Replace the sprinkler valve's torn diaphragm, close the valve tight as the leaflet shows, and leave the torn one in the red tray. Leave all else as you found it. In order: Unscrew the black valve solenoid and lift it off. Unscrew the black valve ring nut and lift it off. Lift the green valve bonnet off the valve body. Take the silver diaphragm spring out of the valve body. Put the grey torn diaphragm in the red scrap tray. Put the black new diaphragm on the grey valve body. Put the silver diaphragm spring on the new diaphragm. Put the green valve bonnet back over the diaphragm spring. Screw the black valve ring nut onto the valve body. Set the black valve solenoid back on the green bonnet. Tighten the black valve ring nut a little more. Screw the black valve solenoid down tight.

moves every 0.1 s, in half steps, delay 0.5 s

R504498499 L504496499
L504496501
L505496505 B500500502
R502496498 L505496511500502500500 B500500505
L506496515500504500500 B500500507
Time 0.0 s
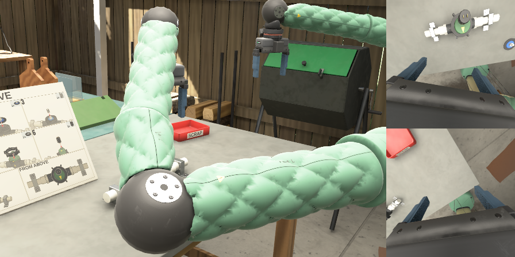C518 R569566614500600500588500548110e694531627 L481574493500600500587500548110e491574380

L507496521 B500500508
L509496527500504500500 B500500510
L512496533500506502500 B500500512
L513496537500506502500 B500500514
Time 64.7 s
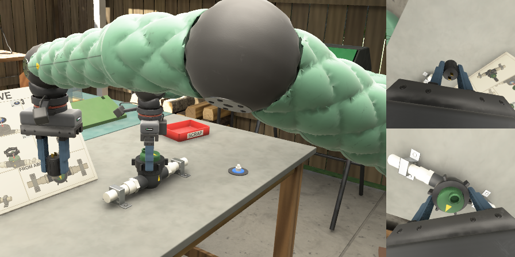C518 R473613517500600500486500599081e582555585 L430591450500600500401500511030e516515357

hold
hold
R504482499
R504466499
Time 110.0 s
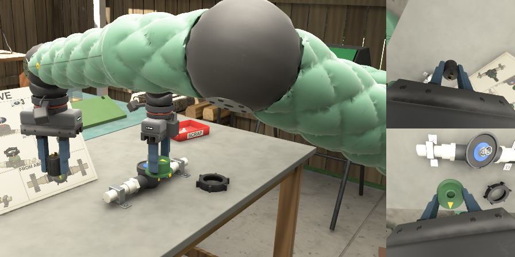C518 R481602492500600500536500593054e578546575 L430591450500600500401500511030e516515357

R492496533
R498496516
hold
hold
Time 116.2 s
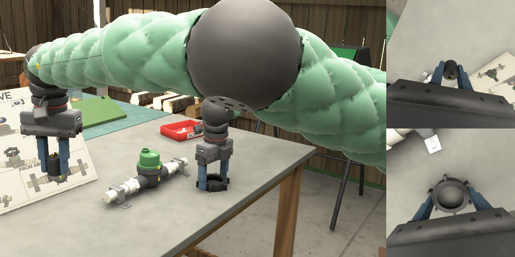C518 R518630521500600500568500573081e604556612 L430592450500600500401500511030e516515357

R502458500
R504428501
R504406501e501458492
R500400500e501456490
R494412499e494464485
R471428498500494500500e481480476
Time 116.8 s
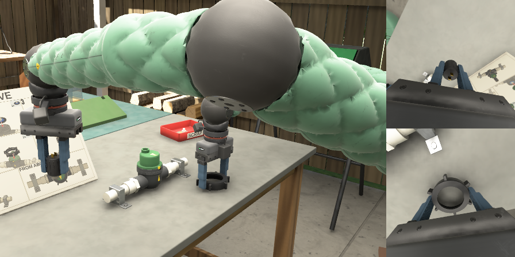C518 R518627521500600500568500573081e604556612 L430592450500600500401500511030e516515357

R449452496500488500500e463492462
R422474492500480500500e447508450
R402486490500474500500e436516438
R392494490500472500500
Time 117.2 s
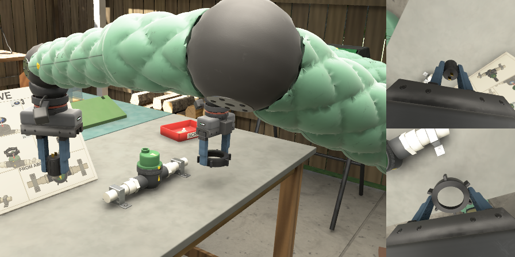C518 R517609521500600500568500573081e606546612 L431591450500600500401500511030e516515357

R396498491500472502500
R404498492501474504500
R414496493501480504500
R435496494500488502500
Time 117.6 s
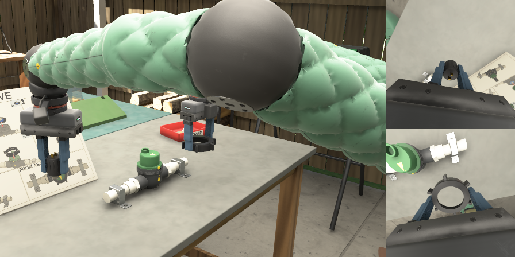C518 R504600520500600500559500581081e601542605 L430591450500600500401500511030e516515357

R461498497500494502500
R484498500
hold
hold
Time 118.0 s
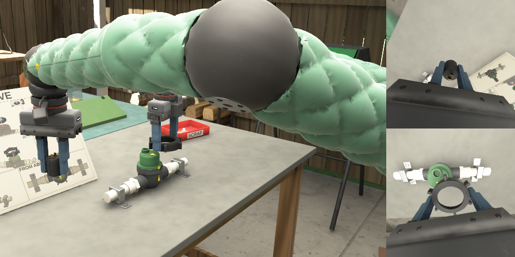C518 R479600517501600499541500591081e585546588 L430592450500600500401500511030e516515357

hold
R502512500
R502528500
R502536500
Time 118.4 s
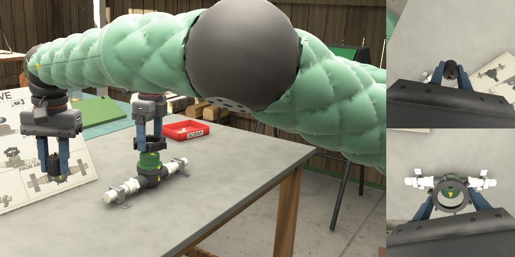C518 R473600517500600500538500592081e582547583 L430592450500600500401500511030e516515357

R502536502
R504532501
R504530499
R504524499
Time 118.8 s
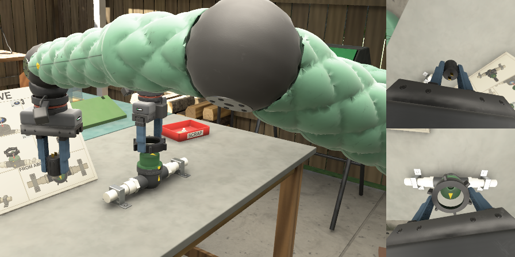C518 R473603517500600500538500592081e582549583 L430591450500600500401500511030e516515357

R504518499
R504510501
hold
hold
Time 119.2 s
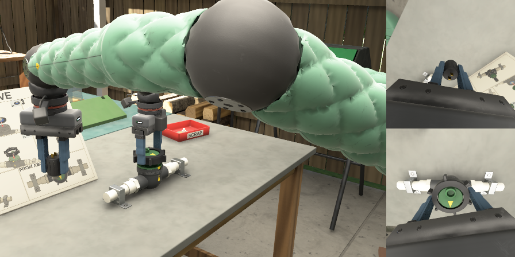C518 R473610517500600500538500592081e582552584 L430592450500600500401500511030e516515357

R502500500500542500500
R502500500500584500500
R502500500500602500500e490494481
R502500500500608500500
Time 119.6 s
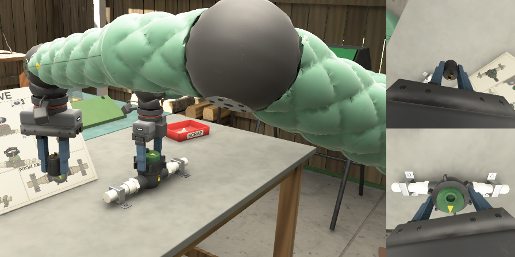C518 R473614517500600500538500592081e582554584 L430591450500600500401500511030e516515357

R502500500500608500500
R502498502500608500500
R502498500500608500500
R502498500500606500500
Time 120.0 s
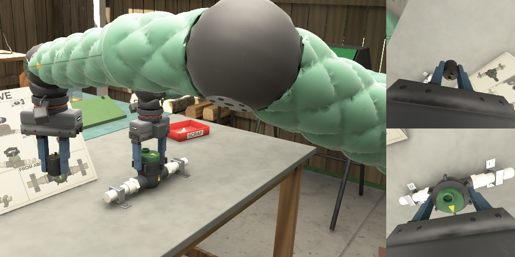C518 R473614517500600500577500564081e582552584 L431591450500600500401500511030e516515357

R502498500500606500500
R502498500500606500500e489490479
R502498500500608500500
R502498500500606500500
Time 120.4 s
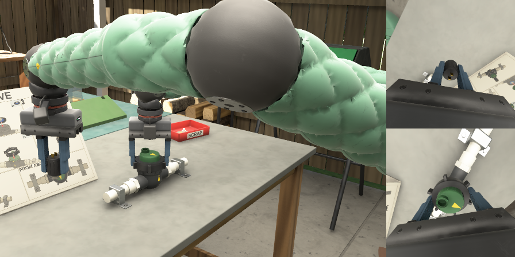C518 R473614517500600500599500488081e582549583 L430592450500600500401500511030e516515357

R502498500500606500500
R502498500500608500500
R502498500500610500500
R502498500500606500500
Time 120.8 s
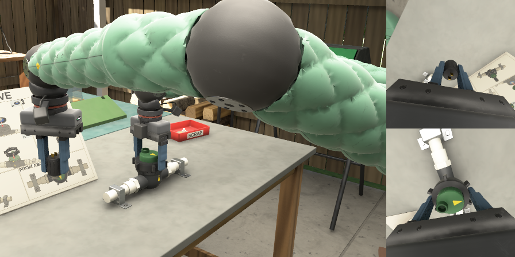C518 R473614517500600500561500421081e582545582 L430591450500600500401500511030e516515357

R502498500500608500500e489488475
R502498500500606500500
R502498500500608500500
R502498500500606500500
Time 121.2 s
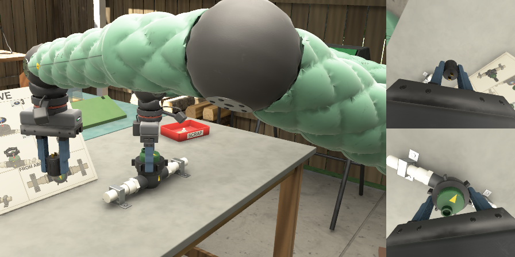C518 R473614517500600500496500400081e582542581 L430592450500600500401500511030e516515357

R502498500500606500500
R502498500500608500500e490484471
R502498500500608500500
R502498500500602500500
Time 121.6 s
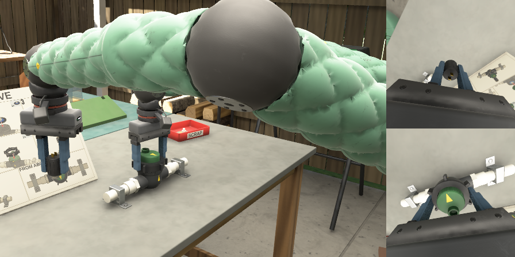C518 R473614517500600500426500433081e583536579 L430591450500600500401500511030e516515357

R502498500500586500500
R502498500500568500500
R502498500500540500500
hold
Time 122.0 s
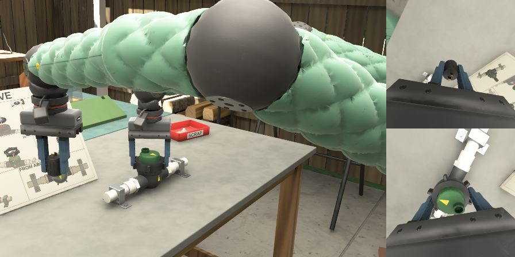C518 R473614517500600500400500507081e583530576 L430591450500600500401500511030e516515357

hold
hold
R504496499500500500500
hold
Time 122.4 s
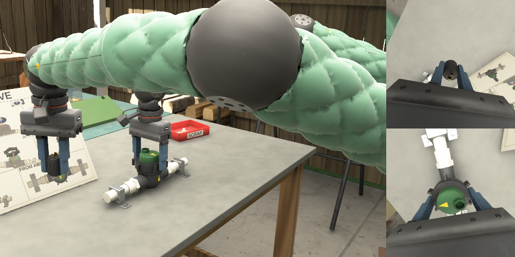C518 R473614517500600500421500561081e583525572 L430591450500600500401500511030e516515357

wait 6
R504496499500500500529
hold
hold
hold
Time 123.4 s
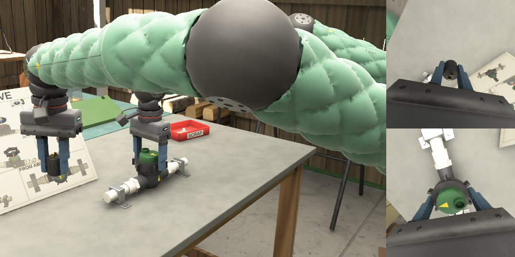C518 R473614517500600500423500564081e584524572 L430591450500600500401500511030e516515357

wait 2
R502498502500490500500
R502498502500454500500
R502496502500420500500
R502496500500402500500
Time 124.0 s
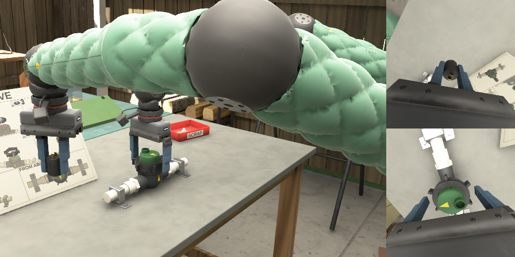C518 R473614517500600500423500564110e584524572 L430591450500600500401500511030e516515357

R504498499500398500500
R504498499500396502500
R504498499500396502500
R502496500500398500500
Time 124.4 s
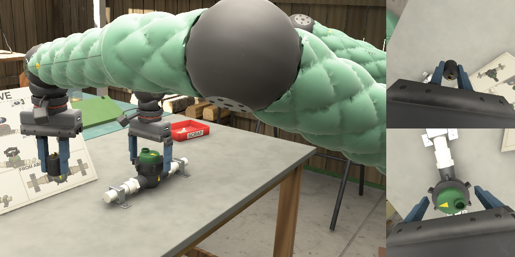C518 R473614517501600500410501544110e583527574 L430591450500600500401500511030e516515357

R502496502500398500500
R502498502500398500500
R504498501500396500500
R504496499500398500500e487532494
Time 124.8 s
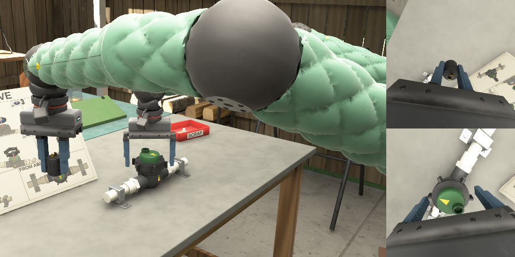C518 R473614517500600500402500479110e583532577 L430592450500600500401500511030e516515357

R504496499500398500500
R504496498500396500500
R502498500500398500500
R502496500498400500500
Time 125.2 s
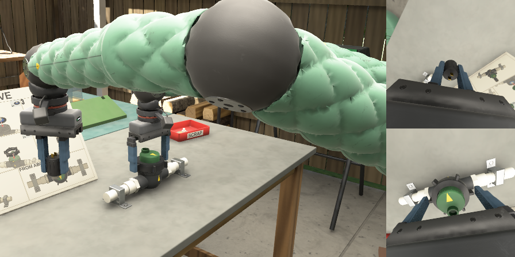C518 R473614517500600500444501417110e583538580 L430592450500600500401500511030e516515357

R504498501498398500500
R504498501500396500500
R502496500500396502500
R502496500500396500500e488522487
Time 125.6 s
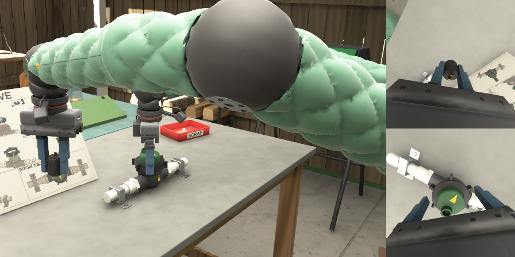C518 R473614517500600501528500404110e582544582 L430591450500600500401500511030e516515357

R504498499500398500500
R502496500500396500500
R502498502500398500500
R502496502500398500500
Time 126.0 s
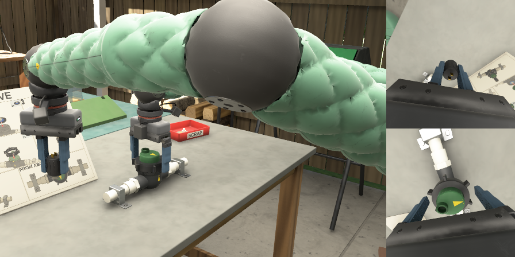C518 R473614517500600500587500451110e582549583 L430591450500600500401500511030e516515357

R504496499500398500500
R504496499500396500500
R504496499500402500500
R502496500500416500500
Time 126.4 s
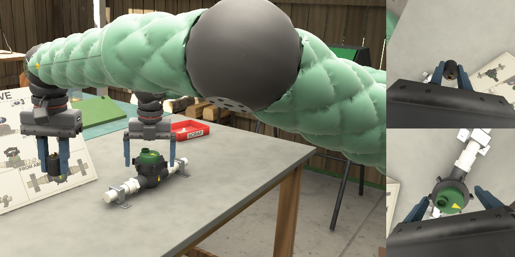C518 R473614517500600500597500526110e582551584 L430591450500600500401500511030e516515357

R502498502500436500500
R504498501500464500500
hold
hold
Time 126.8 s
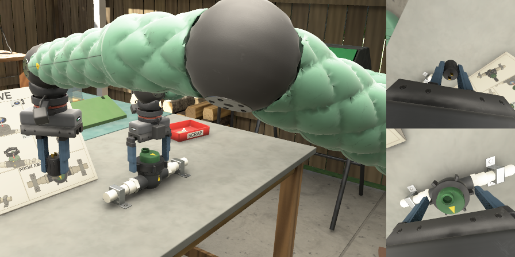C518 R473614517500600500560500580110e581554584 L430591450500600500401500511030e516515357

R502496500500502500460
R502496500500500500460
R502496500500500502460
R504496499500500502481
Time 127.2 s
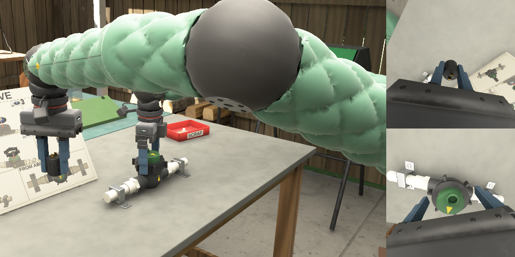C518 R473614517500600500516500599110e581556584 L430592450500600500401500511030e516515357

hold
hold
R504496499500510500500
R504496499500546500500
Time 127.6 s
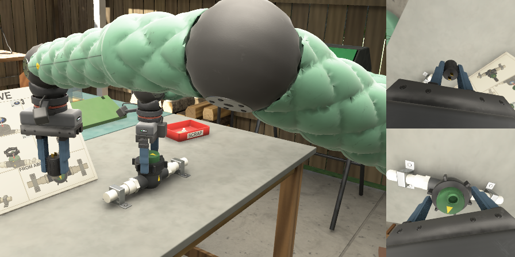C518 R473614517500600500516500599081e581556584 L430591450500600500401500511030e516515357

R504496499500580500500e490498483
R504496499500596500500
R504496499500602500500
R504496499500604500500
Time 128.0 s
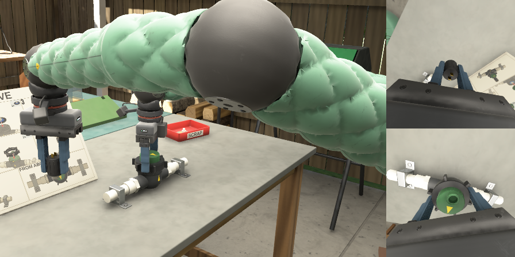C518 R473614517500600500516500599080e581556584 L430592450500600500401500511030e516515357

R504496499500604500500
R502496500500602500500
R502496500500602500500e490496481
R502496500500602500500
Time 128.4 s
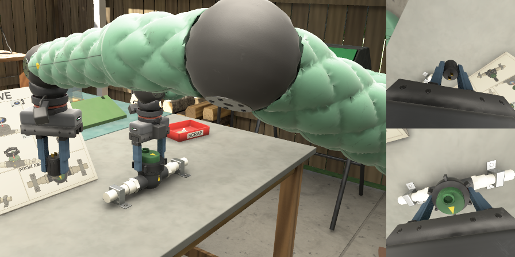C518 R473614517500600500569500573080e582553584 L430591450500600500401500511030e516515357

R502498500500604500500
R502498500500604500500
R502498500500602500500e492490481
R502498500500602500500
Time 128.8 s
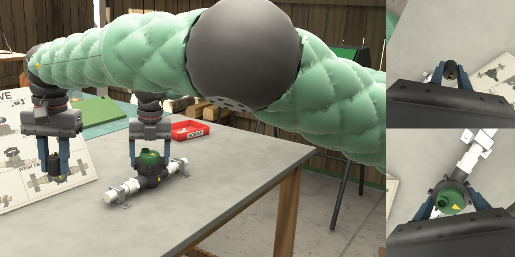C518 R473615517500600500600500495080e582550583 L431591450500600500401500511030e516515357

R502498500500602500500
R502498500500602500500
R502498500500604500500
R502498500500602500500
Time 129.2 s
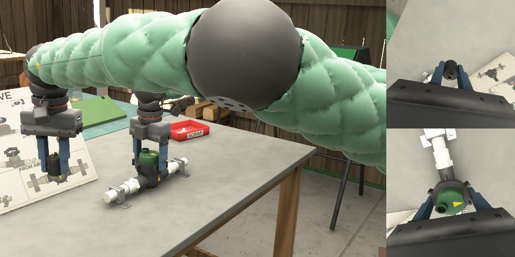C518 R473615517500600500567500426080e582546582 L430591450500600500401500511030e516515357

R502498500500604500500
R502498500500604500500
R502498500500604500500
R502498502500604500500e489486473
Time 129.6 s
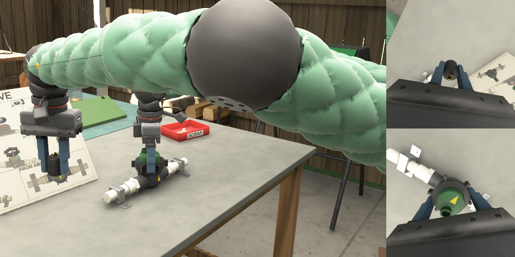C518 R473615517500600500497500400080e582542581 L430591450500600500401500511030e516515357

R502498502500604500500
R502498502500602500500
R502498502500602500500
R502498502500602500500
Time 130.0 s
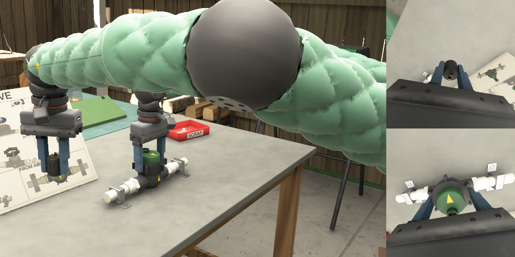C518 R473615517500600500435500424080e583539580 L430591450500600500401500511030e516515357

R502498502500598500500
R502498502500584500500
R502498502500564500500
R502498502500534500500
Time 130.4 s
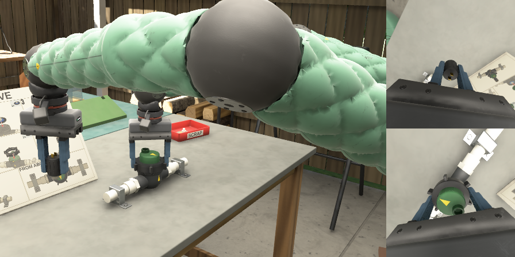C518 R473615517500600500400500491080e583533577 L430591450500600500401500511030e516515357

hold
hold
R504496499
hold
